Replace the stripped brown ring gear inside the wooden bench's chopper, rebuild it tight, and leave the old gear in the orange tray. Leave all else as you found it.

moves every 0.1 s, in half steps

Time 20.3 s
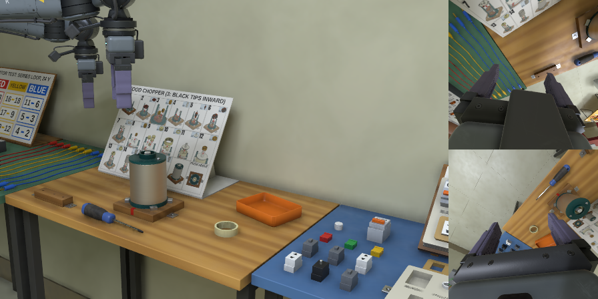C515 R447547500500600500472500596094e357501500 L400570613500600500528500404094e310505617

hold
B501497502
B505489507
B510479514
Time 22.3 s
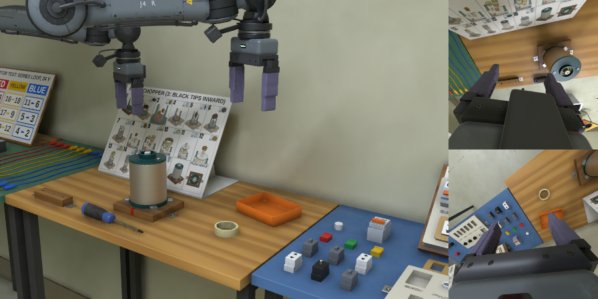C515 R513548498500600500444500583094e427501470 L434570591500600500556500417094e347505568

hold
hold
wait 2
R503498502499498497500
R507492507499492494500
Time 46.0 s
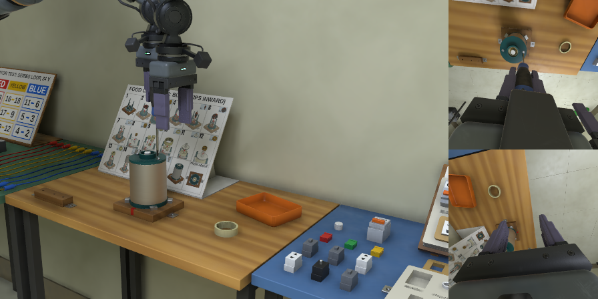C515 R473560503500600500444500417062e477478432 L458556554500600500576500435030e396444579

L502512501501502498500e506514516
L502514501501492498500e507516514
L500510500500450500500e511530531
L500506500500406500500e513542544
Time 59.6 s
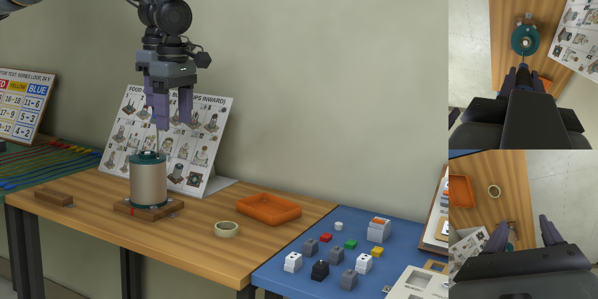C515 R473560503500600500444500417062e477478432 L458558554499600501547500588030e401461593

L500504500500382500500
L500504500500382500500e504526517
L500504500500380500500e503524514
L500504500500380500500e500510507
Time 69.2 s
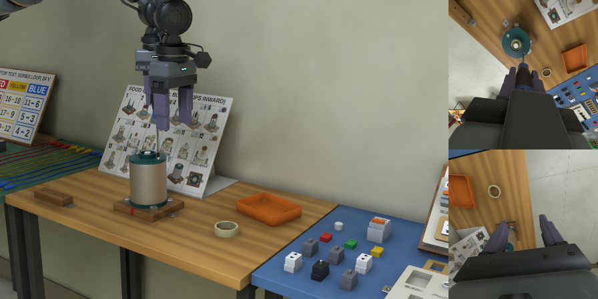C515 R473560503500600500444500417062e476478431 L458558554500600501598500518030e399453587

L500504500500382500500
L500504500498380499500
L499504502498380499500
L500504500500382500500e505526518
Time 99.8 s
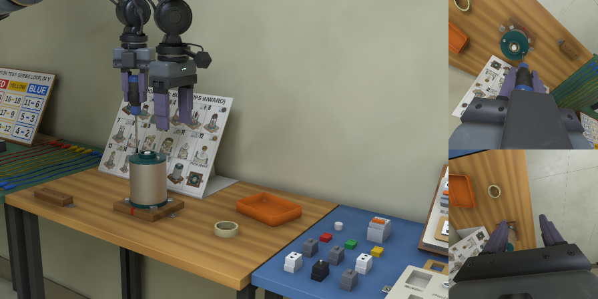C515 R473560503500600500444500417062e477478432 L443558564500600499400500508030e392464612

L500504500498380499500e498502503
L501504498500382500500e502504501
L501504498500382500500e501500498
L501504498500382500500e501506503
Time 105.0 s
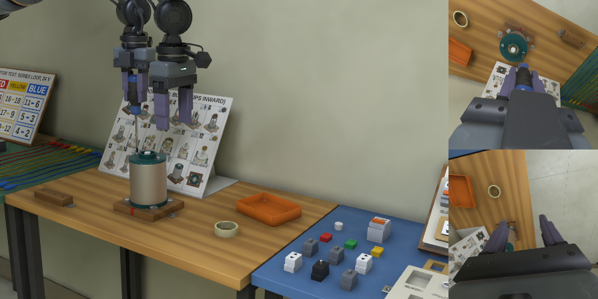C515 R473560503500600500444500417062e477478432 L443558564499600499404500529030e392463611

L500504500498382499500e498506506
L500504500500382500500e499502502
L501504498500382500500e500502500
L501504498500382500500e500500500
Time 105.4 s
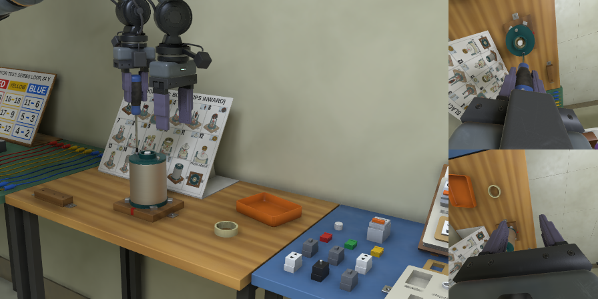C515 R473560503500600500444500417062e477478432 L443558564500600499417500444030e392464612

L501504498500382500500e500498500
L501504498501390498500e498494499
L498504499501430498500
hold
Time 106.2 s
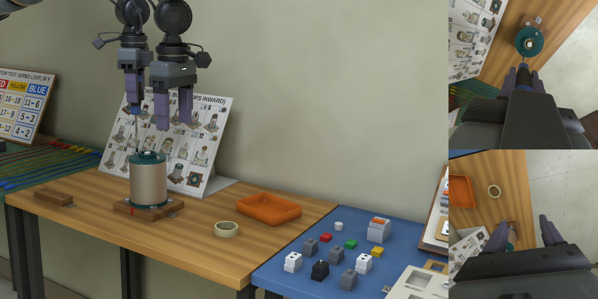C515 R473560503500600500444500417062e476478431 L443558564500600500478500402030e392464611

L500496500498522499500
L501490498500548500500
L501490498500580500500e496474488
L500496500500604500500e494470487
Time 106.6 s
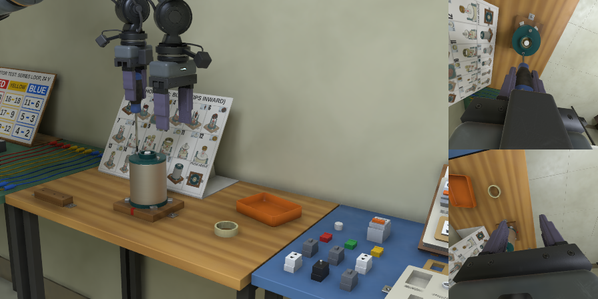C515 R473559503500600500444500417062e476478431 L443556564501600499445500417030e391461610

L499498502500614500500
L500500500500616500500e496472483
L501500498500616500500
L500500500501616498500
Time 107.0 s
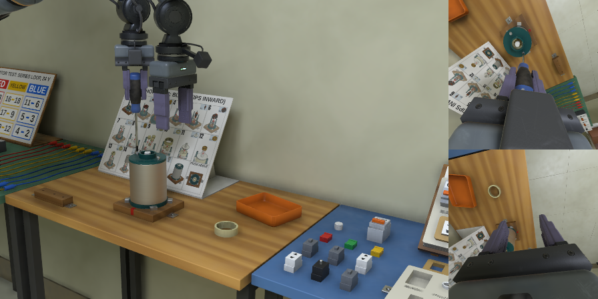C515 R473559503500600500444500417062e476478431 L443556564500600499400499490030e390455607

L500498500498616499500e494470480
L500498500500618500500
L500500500500618500500
L499500502500616500500e496470473
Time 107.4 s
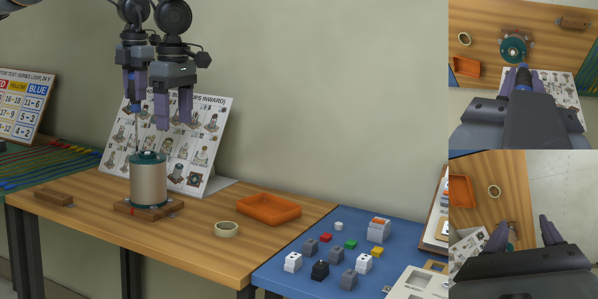C515 R473560503500600500444500417062e477478432 L443556564499600499431500572030e390449602

L499498502500616500500
L500498500498616499500
L500500500498616499500e495474466
L500500500500616500500
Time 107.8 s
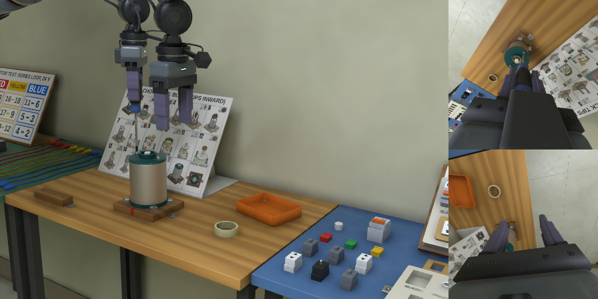C515 R473560503500600500444500417062e477478432 L443556564499600500513500599030e388442595

L500500500500616500500
L500500500500616500500
L500498500500616500500e497486479
L500498500500616500500e497496493
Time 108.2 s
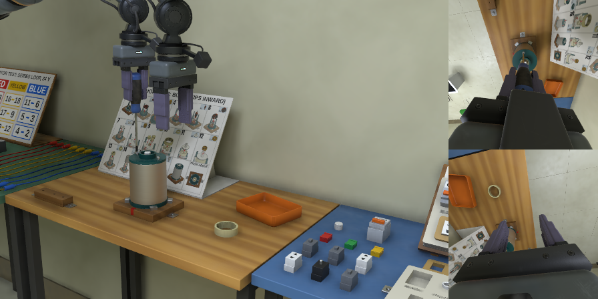C515 R473560503500600500444500417062e477478432 L443556564499600501585500552030e388438588

L502500501498618499500e498496496
L502500501498614499500e500502504
L500506500500592500500e505516522
L500512500500558500500e510530533
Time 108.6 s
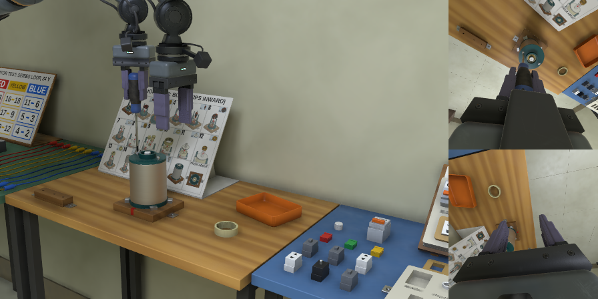C515 R473560503500600500444500417062e476478431 L443557564500600501596500473030e388439590

L500510500500488500500e510530533
L500504500500418500500e507528533
L500504500500388500500
L500504500500382500500
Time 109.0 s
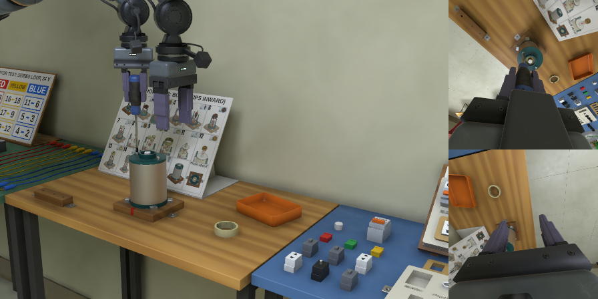C515 R473560503500600500444500417062e476478431 L443558564499600501599500515030e390445597

L500504500500380500500
L499504502500382500500
L497504501500382500500e503528525
L498504499500380500500
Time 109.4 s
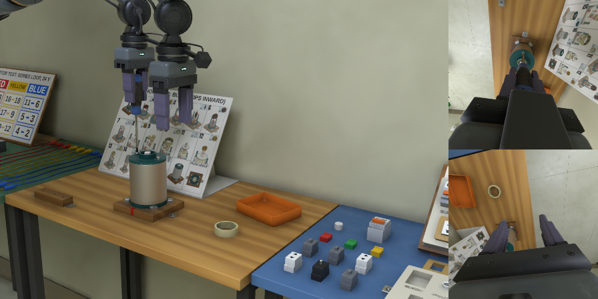C515 R473560503500600500444500417062e476478431 L443558564499600501550500586030e391452603

L498504499500380500500
L498504499500382500500
L500504500500382500500e503528521
L500504500500380500500e502520515
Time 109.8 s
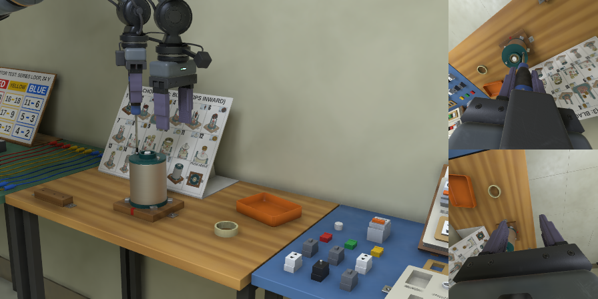C515 R473559503500600500444500417062e476478431 L443558564499600500464499593030e391458608

L500504500500380500500e501518513
L500504500500382500500
L500504500500382500500e501526517
L500504500498380499500
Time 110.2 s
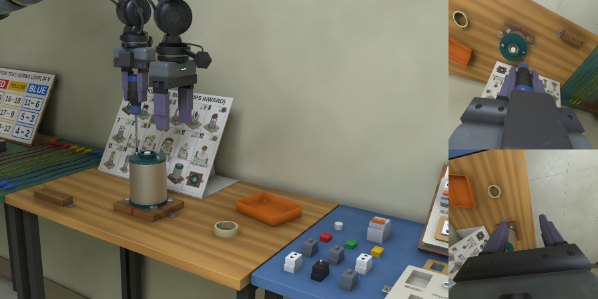C515 R473560503500600500444500417062e477478432 L443558564499600499405500530030e392463611

L500504500498380499500e498508506
L501504498500382500500
L499504497500382500500e499496497
L501504498500382500500
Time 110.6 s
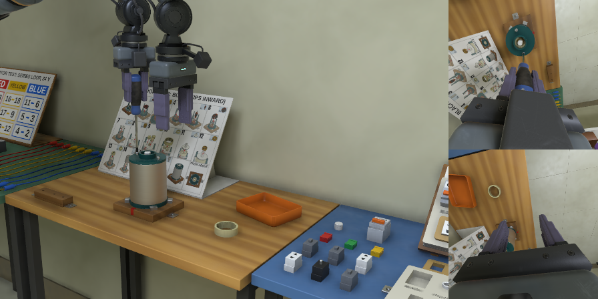C515 R473560503500600500444500417062e477478432 L443558564500600499417500444030e392464612

L501504498500382500500e501504503
L500504500500390500500e498496499
L500504500499432497500
L498504499499476497500
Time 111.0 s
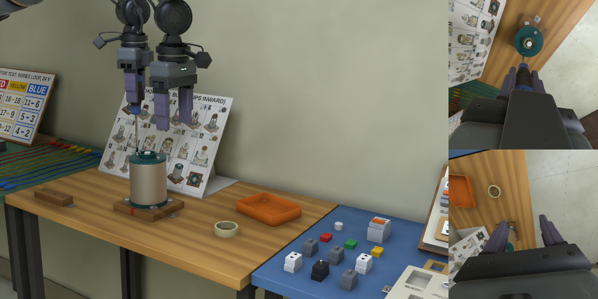C515 R473560503500600500444500417062e476478431 L443557564500600500476500403030e392464612

hold
L501504498500498500500
hold
hold
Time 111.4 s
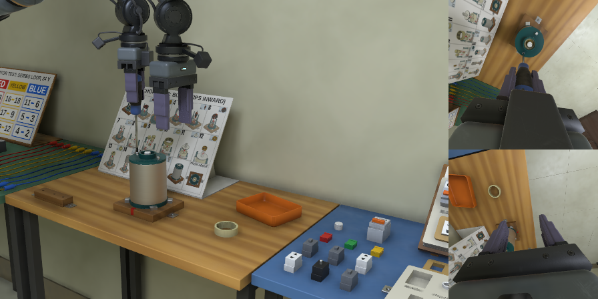C515 R473559503500600500444500417062e476478431 L443557564500600500479500402030e392464612

L500498500498516499500
L500492500498540499500
L501490498500570500500e495472490
L501494498501598498500e496468483
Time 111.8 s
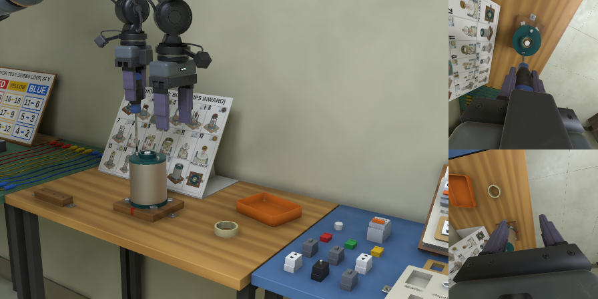C515 R473559503500600500444500417062e476478431 L443556564501600499450500413030e391461611

L501498498500614500500
L500500500500616500500
L500498500500616500500e495470482
L497500501500616500500
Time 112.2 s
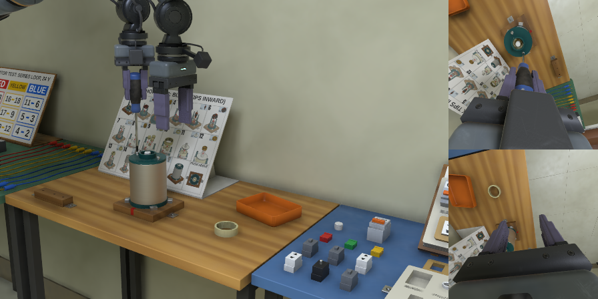C515 R473560503500600500444500417062e476478431 L443556564500600499401500483030e390455607

L500498500500618500500e495468478
L500498500501618498500
L500500500500616500500e496470473
L500500500500616500500
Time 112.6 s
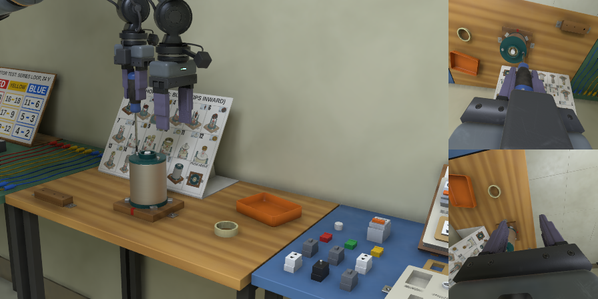C515 R473560503500600500444500417062e476478431 L443556564499600500426500567030e389449602

L500498500498616499500
L500498500498616499500e495472471
L501500503500616500500
L500500500500616500500
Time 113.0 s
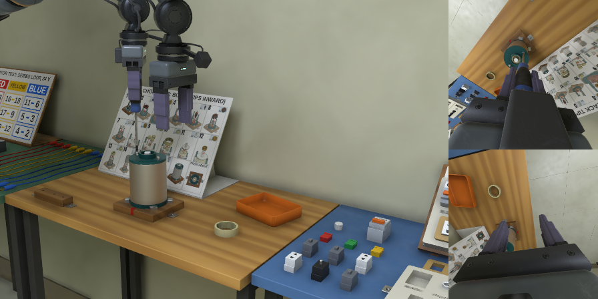C515 R473559503500600500444500417062e476478431 L443556564499600500506500600030e388443595

L500500500500616500500e497474465
L499500502500616500500
L500500500500618500500
L500498500500618500500e498490485
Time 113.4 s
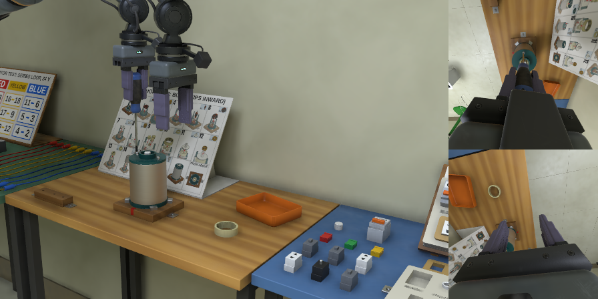C515 R473560503500600500444500417062e477478432 L443556564499600501582500557030e388438588

L500498500500616500500e498500503
L502500501498614499500e497498501
L502506501500598500500e502506508
L500510500500576500500e509522527
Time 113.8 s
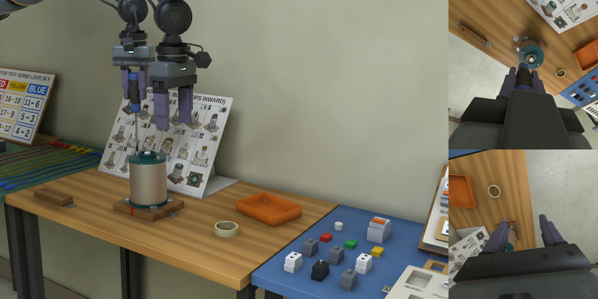C515 R473560503500600500444500417062e476478431 L443557564500600501597500477030e388438588

L500510500500510500500e510534544
L500504500500434500500e509534541
L500504500500394500500
L500504500500382500500
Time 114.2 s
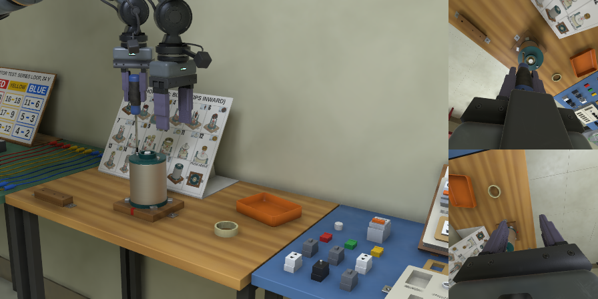C515 R473560503500600500444500417062e477478432 L443557564500600501600500508030e390445597

L500504500498382499500
L500504500498382499500
L500504500500380500500e503528525
L500504500500380500500
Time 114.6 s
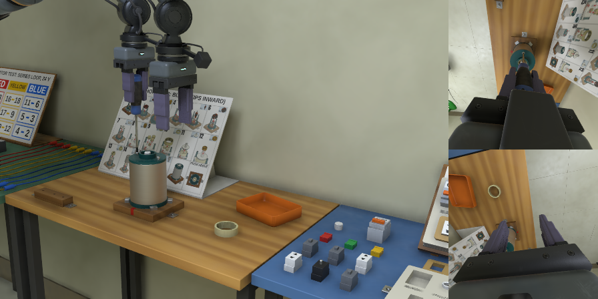C515 R473560503500600500444500417062e477478432 L443557564499600501556500583030e391451603

L498504499500382500500
L498504499500382500500
L500504500500382500500e503528521
L500504500500380500500
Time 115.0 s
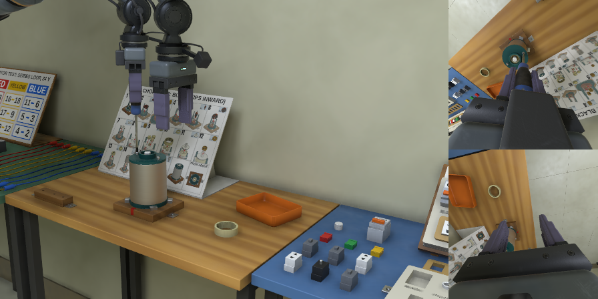C515 R473559503500600500444500417062e476478431 L443557564499600500470500595030e391458608

L500504500500380500500e500520514
L500504500500382500500
L498504499500382500500e503524514
L500504500500380500500
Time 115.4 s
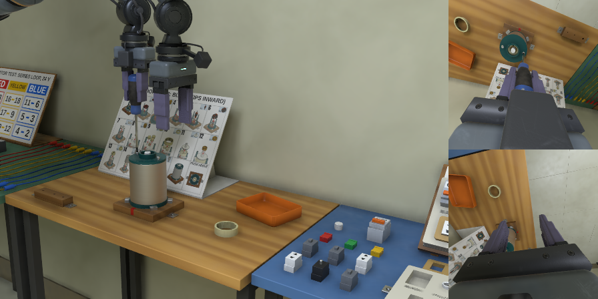C515 R473559503500600500444500417062e476478431 L443557564500600499407500536030e392462611

L500504500500380500500e500510507
L500504500500382500500e499502502
L501504498500382500500e499502502
L501504498500380500500e500502500
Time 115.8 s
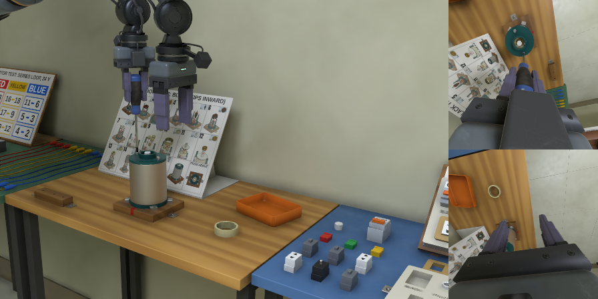C515 R473560503500600500444500417062e477478432 L443557564500600499414500450030e392464612

L501504498500380500500e501506503
L498504499500384500500e500498500
L500504500498418499500
L500504500498464499500
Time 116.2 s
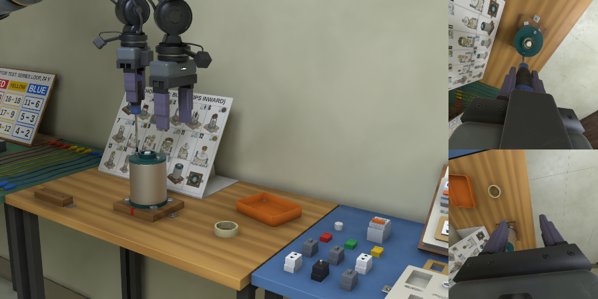C515 R473559503500600500444500417062e477478432 L443557564501600500474500403030e392464612

hold
L499504497
L499504497501500498500
L499498497501516498500
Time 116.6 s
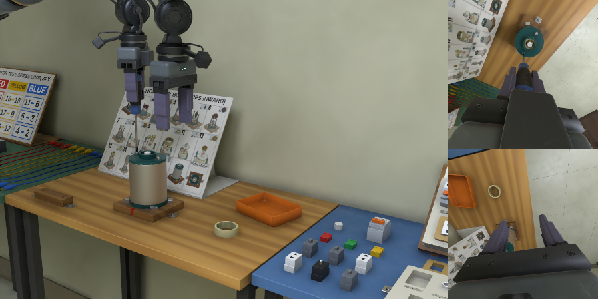C515 R473560503500600500444500417062e477478432 L443557564501600500478500402030e392464612

L501492498500540500500e495480492
L501490498500570500500e495474490
L500494500500598500500e495474490
L500498500500612500500
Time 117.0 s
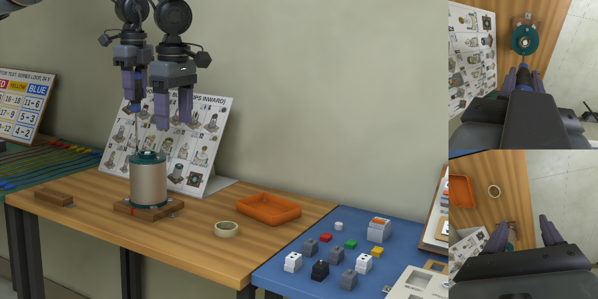C515 R473559503500600500444500417062e476478431 L443556564501600499433500426030e391460610

L500498500500616500500e496472483
L500498500500616500500
L500500500500616500500e496470481
L500500500500616500500
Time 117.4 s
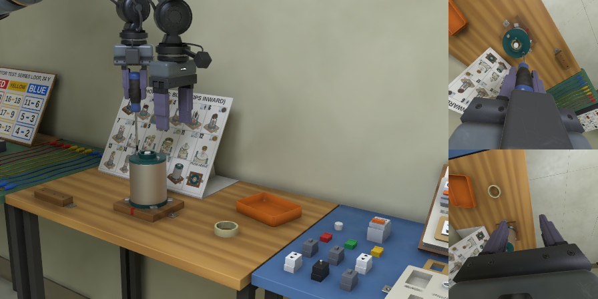C515 R473560503500600500444500417062e477478432 L443556564500600499400500506030e390453606

L500498500500616500500
L500500500500618500500e495470475
L500500500498618499500
L500498500498616499500
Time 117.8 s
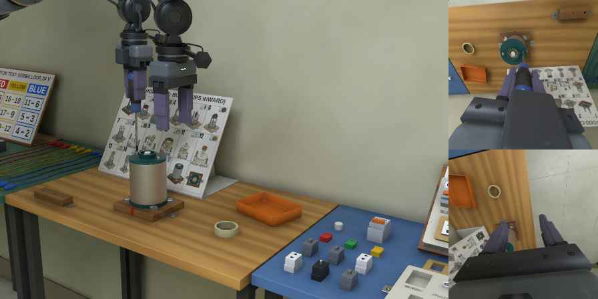C515 R473560503500600500444500417062e477478432 L443556564499600499443500582030e389447601

L499498502501616498500e494470468
L499500502501616498500
L500500500500616500500
L500500500500616500500e498474463
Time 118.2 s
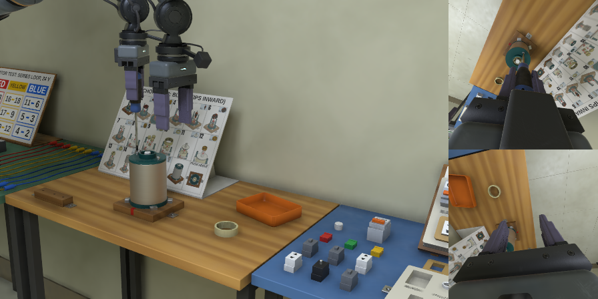C515 R473560503500600500444500417062e476478431 L443556564499600500528500596030e388442594

L500500500500616500500
L500500500500616500500
L502498501500616500500e496490483
L502498501500616500500e499500502
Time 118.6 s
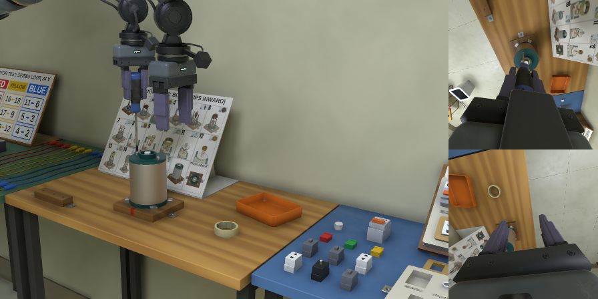C515 R473560503500600500444500417062e477478432 L443556564500600501593500538030e387437588

L500500500500616500500e499500502
L500504500500600500500e504508509
L500512500500574500500e507522526
L500510500500512500500e511534543
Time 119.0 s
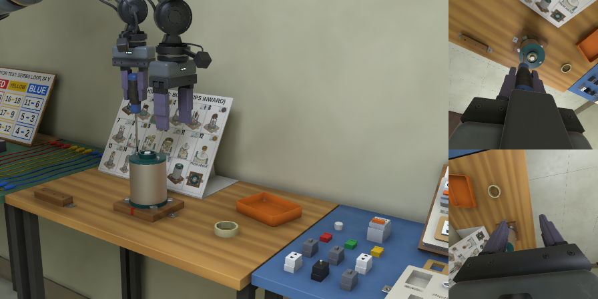C515 R473560503500600500444500417062e476478431 L443557564500600501594500465030e388439591

L500504500500438500500
L500504500500400500500
L500504500500388500500
L500504500500386500500
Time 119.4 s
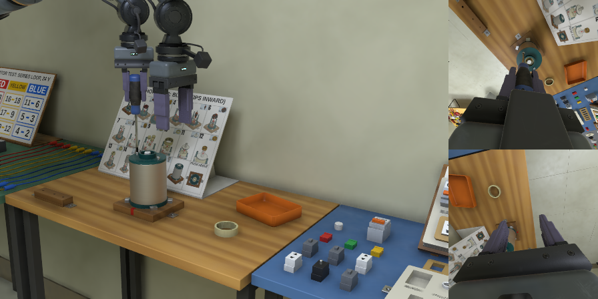C515 R473560503500600500444500417062e477478432 L443557564499600502596500527030e390446598

L499504502498388499500
L499504502498388499500
L500504500500386500500e503526521
L500504500500386500500
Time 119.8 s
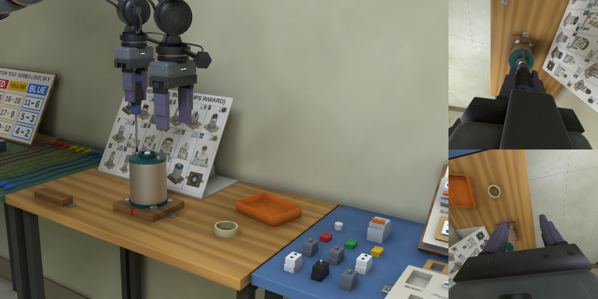C515 R473560503500600500444500417062e477478432 L443557564499600500544500590030e391452604

L498504499500386500500
L500504500500386500500
L500504500500388500500e504526517
L498504499500388500500e501518513
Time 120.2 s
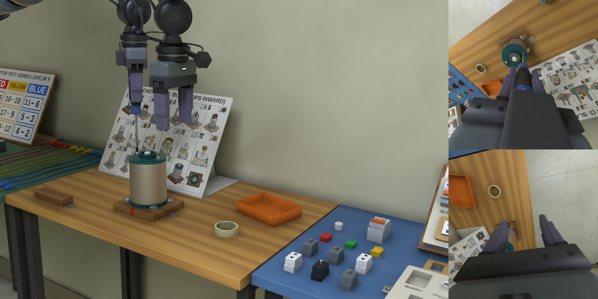C515 R473559503500600500444500417062e476478431 L443557564499600500461500592030e391458608

L498504499500386500500e501514510
L501504498500386500500
L501504498500388500500
L500504500500388500500
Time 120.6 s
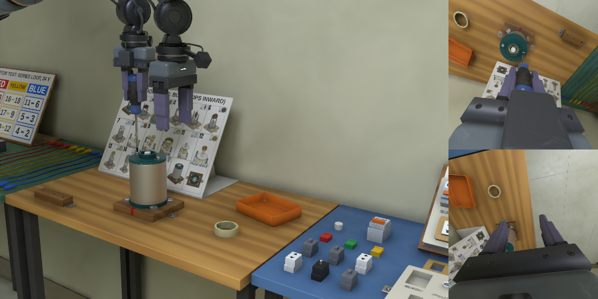C515 R473560503500600500444500417062e477478432 L443557564500600500405500531030e392463611

L500504500498386499500e498506506
L500504500498386499500
L501504498500388500500e500500500
L501504498500388500500e499496497
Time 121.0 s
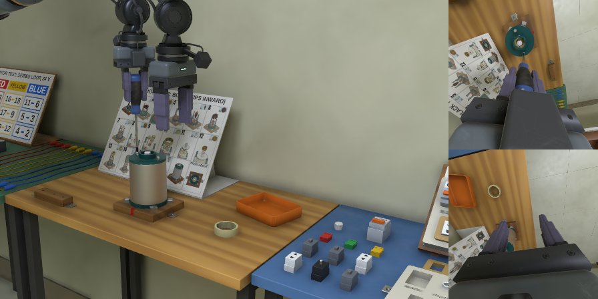C515 R473560503500600500444500417062e477478432 L443557564500600499414500449030e392464612

L500504500500388500500e500502500
L500504500500388500500e500498500
L500504500500388500500
L498504499501420498500
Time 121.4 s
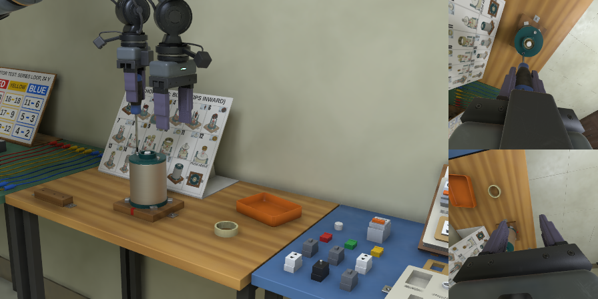C515 R473559503500600500444500417062e477478432 L443557564500600500481500402030e392464612

L498504499500466500500e499502502
hold
hold
R490508520e505486525 L501492498
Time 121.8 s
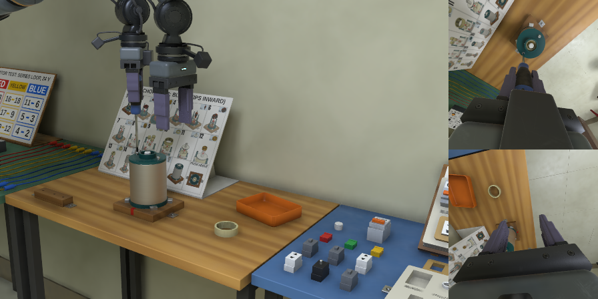C515 R473560503500600500444500417062e476478431 L443557564501600500496500400030e392465612

R482518543e511474554 L501478498
R475526565e513464580 L500458500e485460493
R469532578e510460599 L500440500e479444489
R467536581e509476605 L500418500e474444488
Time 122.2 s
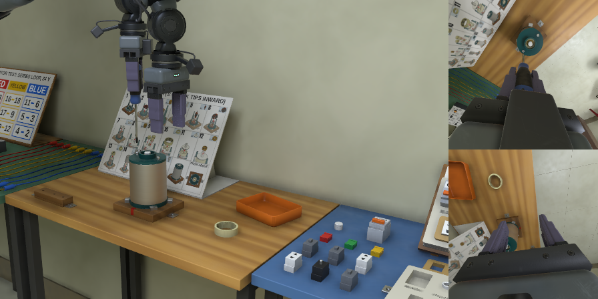C515 R469564514500600500444500417062e479470448 L443551564501600500496500400030e389457610

R467536581e508502600 L499402502e466434483
R464536582e504514598 L498396503e458424476
R464536582 L494402510500502500500e452426474
R466536583 L475436539e442446501
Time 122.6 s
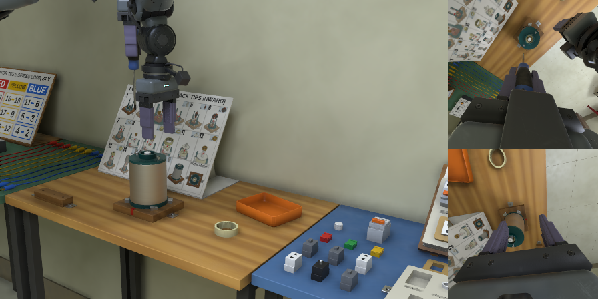C515 R461573534500600500444500417062e480472471 L443527565501600500495500400030e380442606

R466536583 L456472572500504500500e434472536
R465534584 L447492587e431492553
R466534580 L445498586501504503500
R474528564 L454500572
